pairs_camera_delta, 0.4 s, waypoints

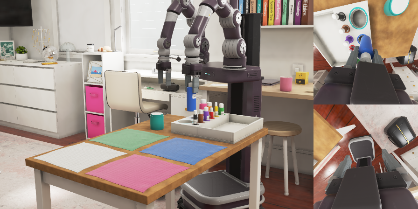R 45 -128 2254, 2 98 19, -40 -17 90, 94. L 164 -69 1814, 1 98 18, -55 -15 82, 43. Base. Camera 465, -2 -98 -19

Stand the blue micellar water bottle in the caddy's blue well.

R: position x=+0 y=+0 z=+0 rotation rx=-0.1 ry=+0.0 rz=+0.1 | L: position x=+18 y=+24 z=+2 rotation rx=-0.1 ry=+0.1 rz=-0.3 grip=-3 | base forward=+0 left=+0 turn_left=+0.0
